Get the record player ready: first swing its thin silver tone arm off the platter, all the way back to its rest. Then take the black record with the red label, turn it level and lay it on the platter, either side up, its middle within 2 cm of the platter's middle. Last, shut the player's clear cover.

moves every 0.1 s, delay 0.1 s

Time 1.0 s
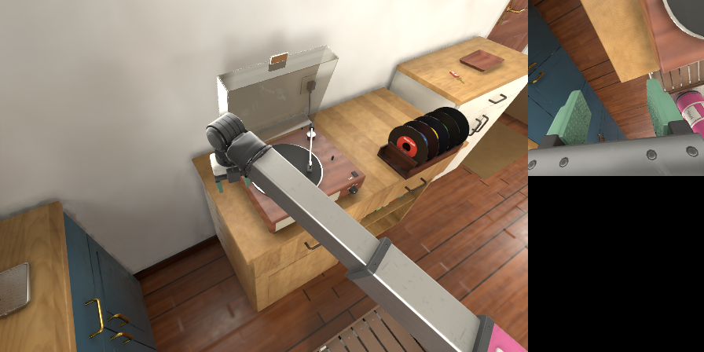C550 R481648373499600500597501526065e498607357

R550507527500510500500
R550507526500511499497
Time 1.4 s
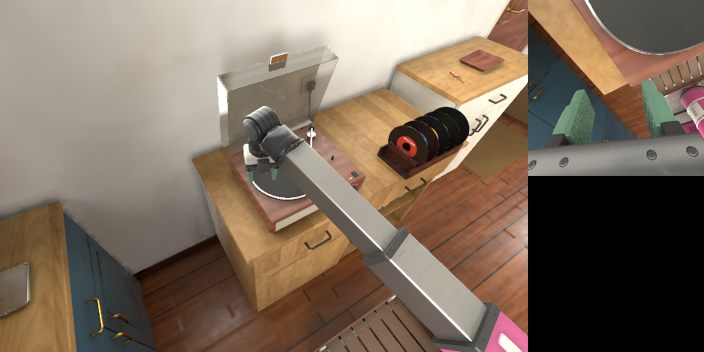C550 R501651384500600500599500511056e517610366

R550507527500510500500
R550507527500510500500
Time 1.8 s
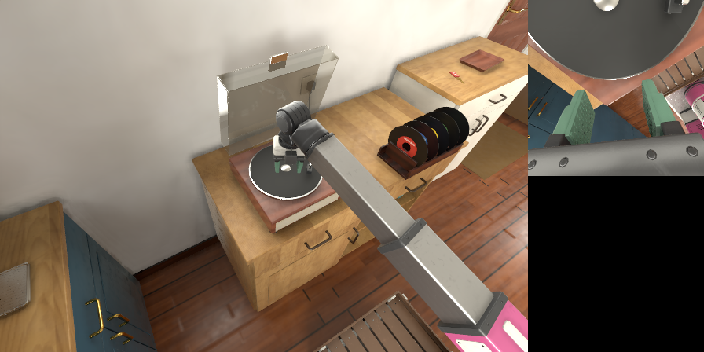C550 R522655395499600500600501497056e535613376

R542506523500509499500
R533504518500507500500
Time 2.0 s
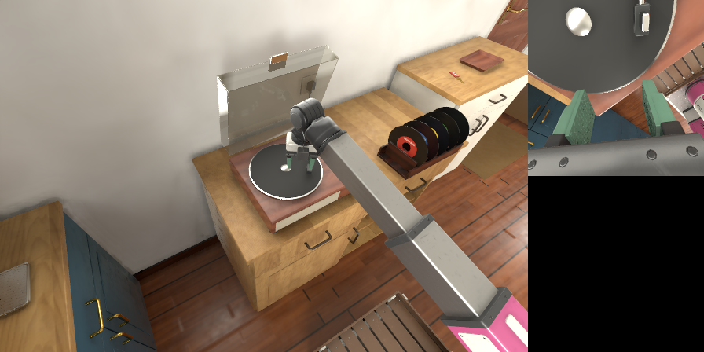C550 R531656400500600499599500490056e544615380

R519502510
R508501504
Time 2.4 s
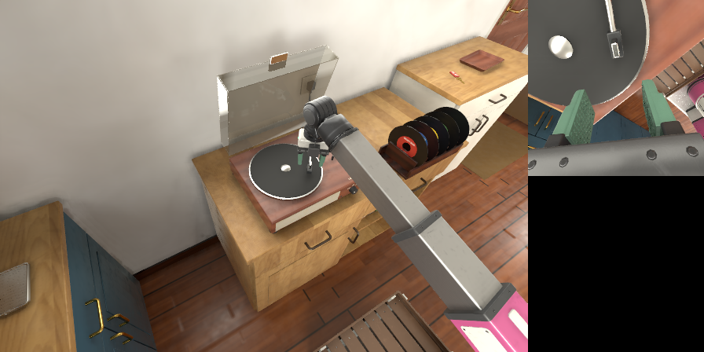C550 R538657403500600499599500486056e552616384

hold
R500499500500501500500
R501501502500501500488
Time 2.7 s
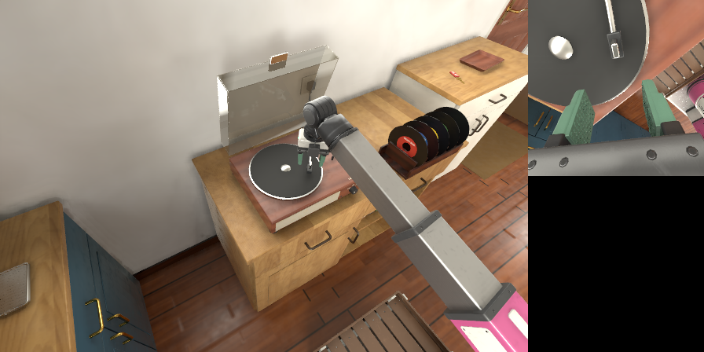C550 R538657403500600500599500485056e552616384

R503507509
R506515516500500500475
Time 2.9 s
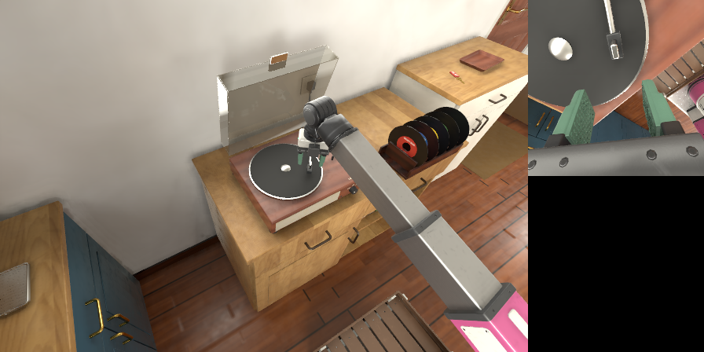C550 R538658404500600500599500485046e552616384

R507524520
R507527519501501500497
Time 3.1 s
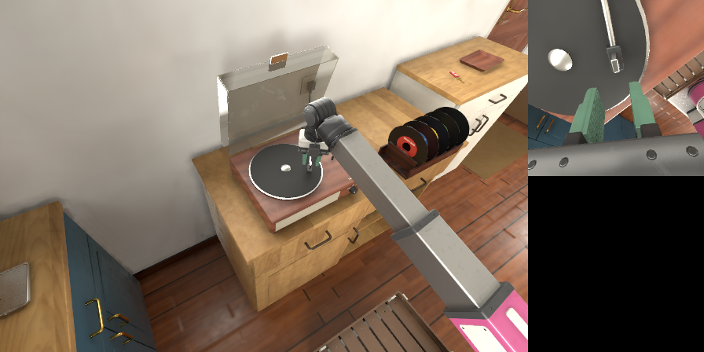C550 R540662408500600500599500485031e553619387

R504526513
R502520506
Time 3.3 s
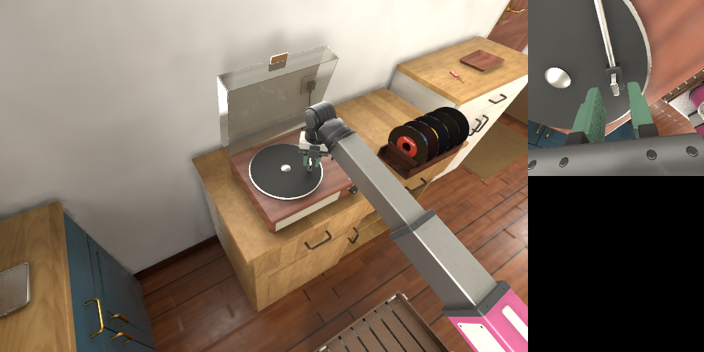C550 R541668411500600500599500484028e554624391

R501510501
R500503500
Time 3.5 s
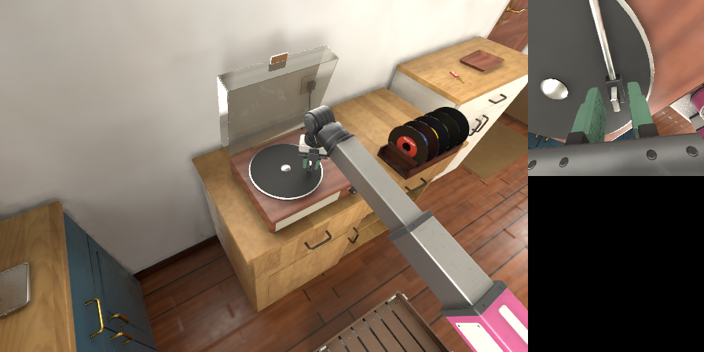C550 R541672412500600500599500484028e555628392

R500500500500500500480
hold
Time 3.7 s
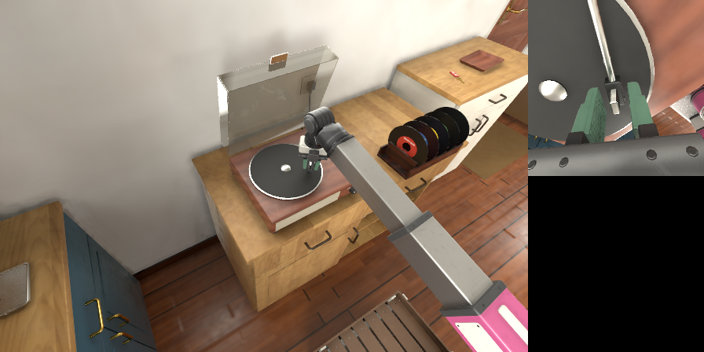C550 R541672412500600500599500484014e555629392

hold
R505499500500497500500
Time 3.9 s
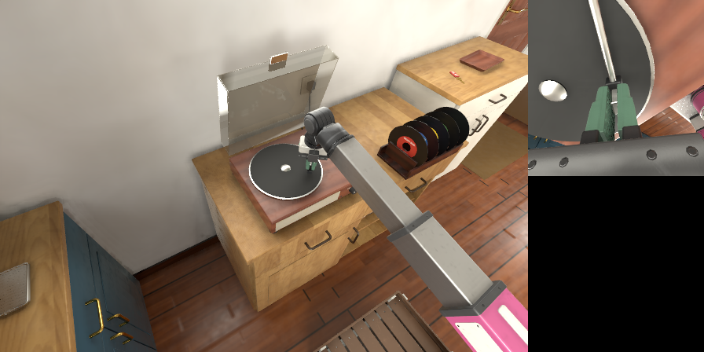C550 R541672412500600500599500484008e555629392

R513499499500493500500
R521499499500488500500
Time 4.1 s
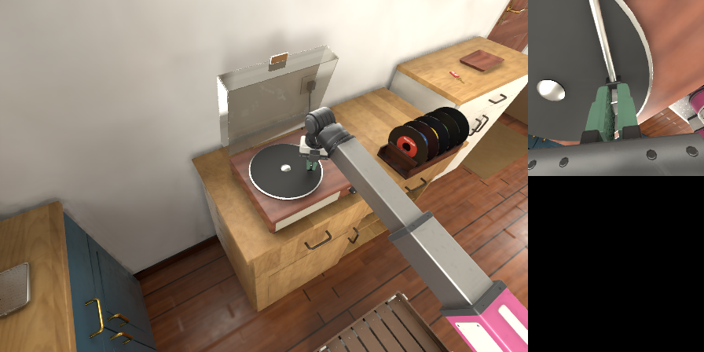C550 R542672412500600500599500487008e555629391

R526499499500485500500
R529499501500484500500
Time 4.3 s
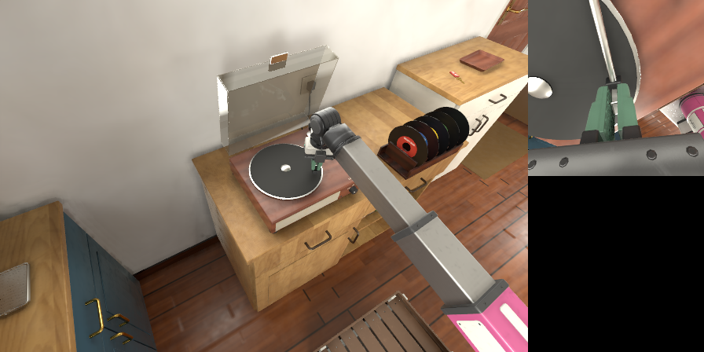C550 R547672411500600500600500496008e559629391

R529499502499483499500
R529499504499483499500
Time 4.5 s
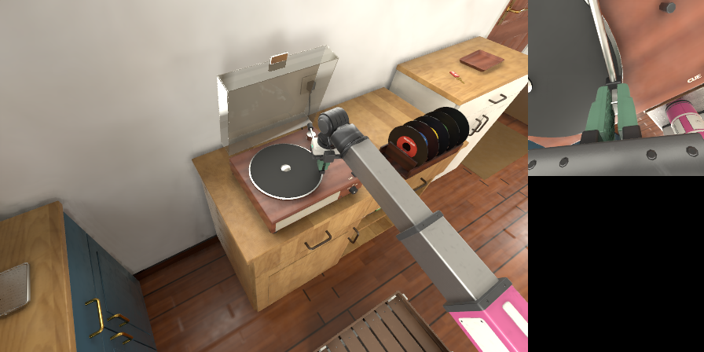C550 R553672412500600500600500508008e564629391

R529499505500483500500
R528499507500484500500
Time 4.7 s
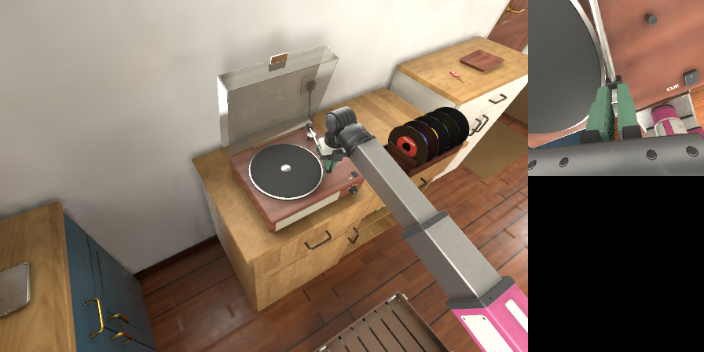C550 R559672413500600500598500520008e569629391

R528499508500484500500
R524499508500486500500
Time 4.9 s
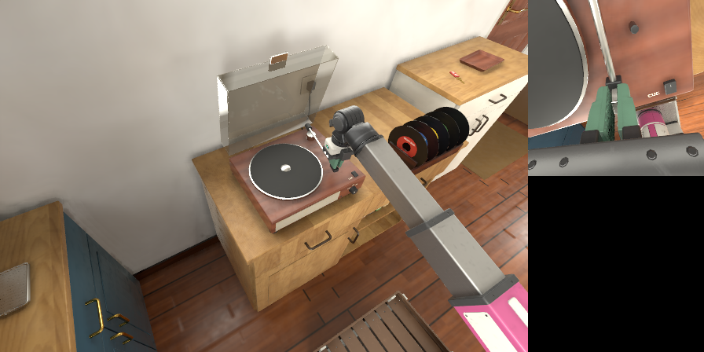C550 R564672414500600500595500532008e575629392

R519499507500489500500
R513499506500492499500
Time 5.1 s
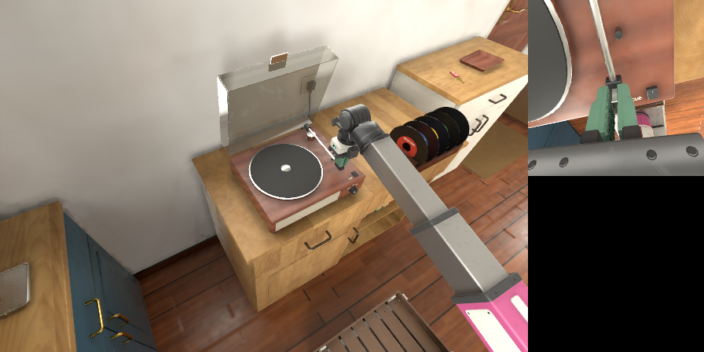C550 R569672416500600500591500541008e579629394

R509499504500495499500
R506499502500496500504
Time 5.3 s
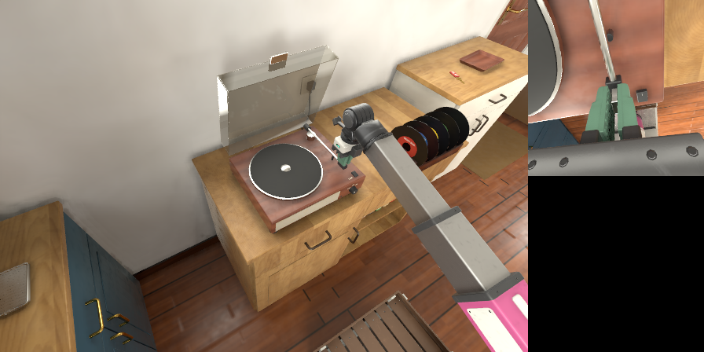C550 R571672417500600500589500546008e582629395

R505499502500497500500
hold
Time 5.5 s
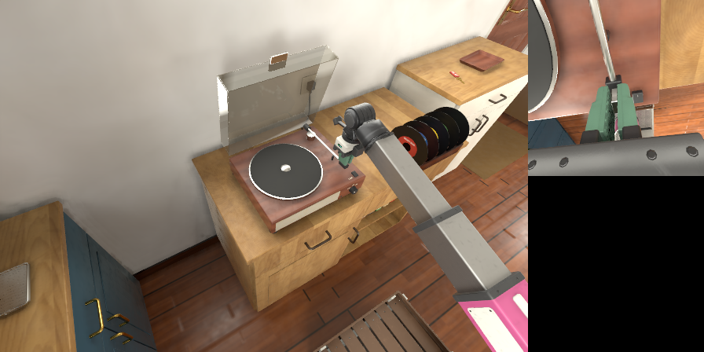C550 R572672418500600500587500549008e583629395

hold
hold
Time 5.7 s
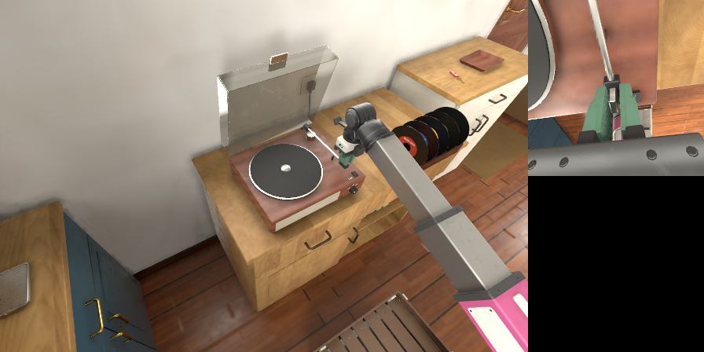C550 R573672418500600500587500549012e584629396

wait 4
R500498501
hold
hold
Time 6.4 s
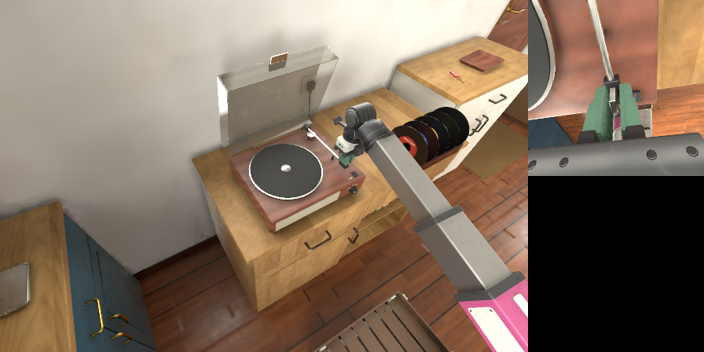C550 R573672418500600500587500549012e584629396

R500498500500500500528
R500496500
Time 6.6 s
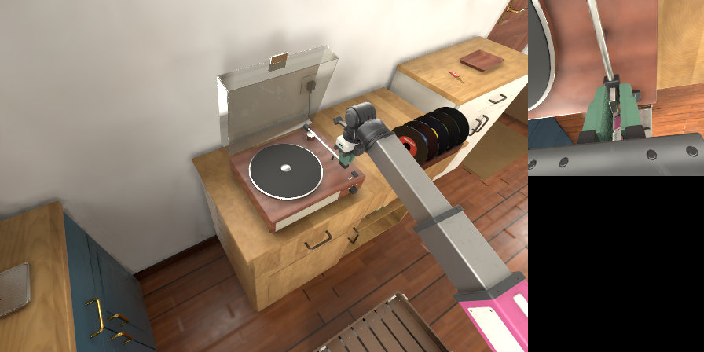C550 R573672418500600500587500549012e584629396

R501491501
R504481501501500501500
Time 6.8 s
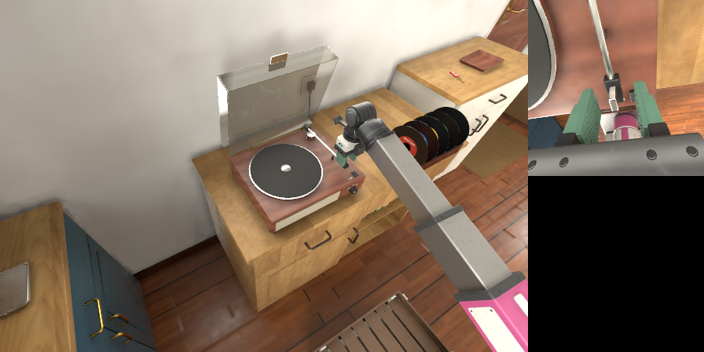C550 R573671418500600500587500549040e584629396

R511473502502500501500
R527473503504500502500
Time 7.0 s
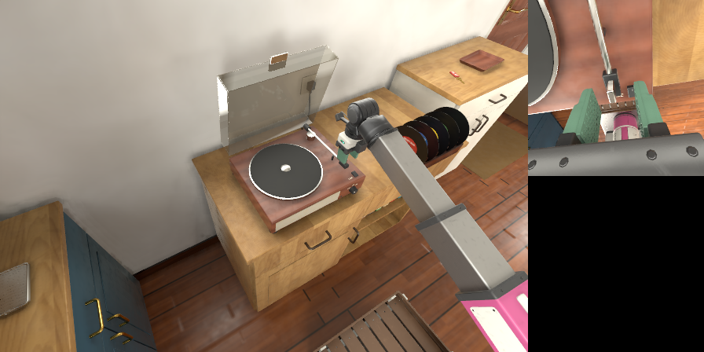C550 R574666418499600501587500549040e584626396

R542479505506500504504
R552484505508500505500
